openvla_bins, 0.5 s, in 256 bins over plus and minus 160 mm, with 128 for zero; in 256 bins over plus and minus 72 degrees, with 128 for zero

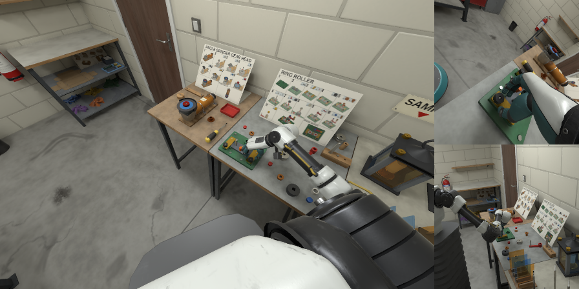R 173 60 774, 1 61 79, -95 -25 20, 31, tips 15 24 125, 23 70 125, 6 70 125, -10 41 66, -21 39 59. Base. Head -22 52. Camera 701, 0 -61 -79

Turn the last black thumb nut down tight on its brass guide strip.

141 139 119 128 128 128 57 128 128 128 128 128 128 128 128 128 128 128 128 128 128 128 128 128 128 128 128
